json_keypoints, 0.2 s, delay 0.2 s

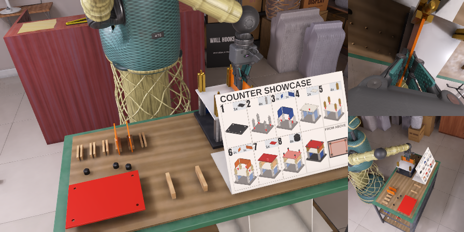R 673 139 970, -1 -1 -100, -16 -99 2, 3. Camera 1474 -425 1491, -78 29 -56, 39 92 -8
{"arm": {"points": [675.0, 141.2, 1090.4, 675.1, 150.9, 970.3, 671.4, 128.0, 970.7]}}

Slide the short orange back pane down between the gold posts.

{"arm": {"points": [674.8, 141.1, 1087.4, 676.4, 159.7, 967.0, 669.9, 119.0, 967.7]}}
